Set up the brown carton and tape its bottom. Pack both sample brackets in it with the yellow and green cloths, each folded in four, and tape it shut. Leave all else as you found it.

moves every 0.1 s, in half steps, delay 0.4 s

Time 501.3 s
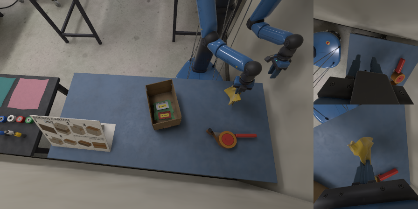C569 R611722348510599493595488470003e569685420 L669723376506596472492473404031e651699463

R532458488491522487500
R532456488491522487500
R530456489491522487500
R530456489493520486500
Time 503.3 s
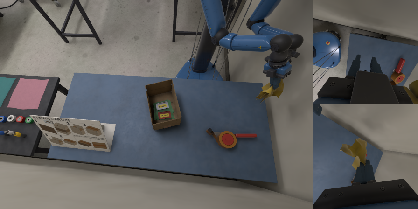C569 R639684336530583453545444431003e580679418 L669723376506596472492473404031e651699463

B510478485
R489500496501500497500 B514469478
B518461472
B521453467
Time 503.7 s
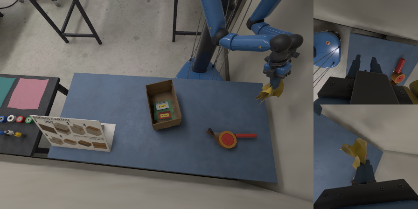C569 R638684336530583453545444431003e580679418 L668723375505596472492473404031e650699463

B523447463
B524444461
B525442459
B526441458
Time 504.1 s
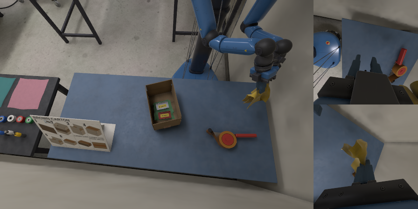C569 R616684330527583451541444428003e562679415 L648723367503596472486472405031e636699455

R499498503 B525442458
B524444460
B523448463
B521454467
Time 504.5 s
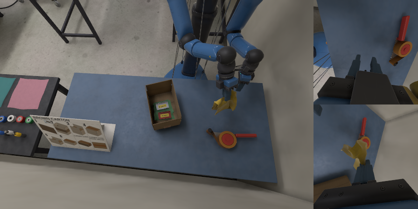C569 R571684321521583448531444423003e529679412 L608723354500596472474473407031e606699444

B517461472
B514469477
B511478483
B506487490
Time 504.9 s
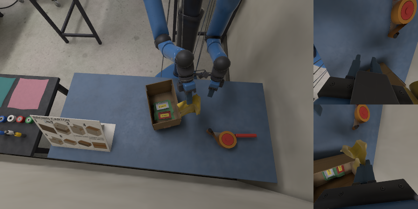C569 R524684318515583446521444420003e494679414 L565723346497596472463473411031e575699435

hold
hold
hold
hold
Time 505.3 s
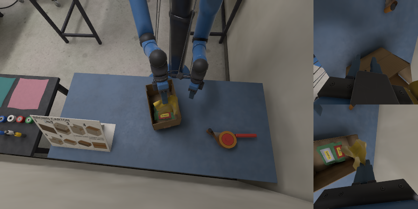C569 R497684319511583445515444419003e475679417 L540723344495596472456473414031e557699432

hold
hold
B500500500
hold
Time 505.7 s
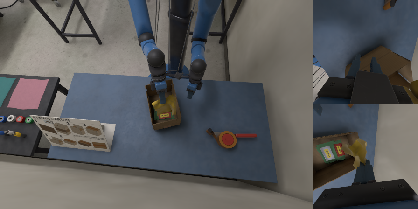C569 R496684320510583445515444419003e473679417 L539723344495596472456473415031e556699432

hold
hold
hold
hold
